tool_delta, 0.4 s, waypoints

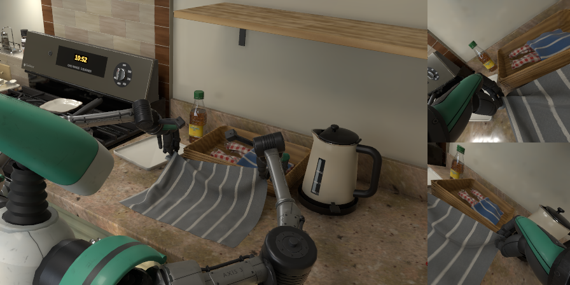R 163 611 1115, -6 97 24, 39 -20 90, 0, tips 15 49 121, 21 57 126, 4 56 125, -13 51 122, -28 53 109. L -104 632 1285, 12 98 13, -33 17 -93, 0, tips 14 -47 121, 22 -58 125, 4 -55 123, -13 -53 122, -27 -55 110. Base. Camera 1638, 2 42 91, 100 -4 0

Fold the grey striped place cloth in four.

R501484498496499499500t504520489i499483493m501492497r500501500 L498517499504501502500t503489495i499510496m500501500r500500500l500500500 B500500500
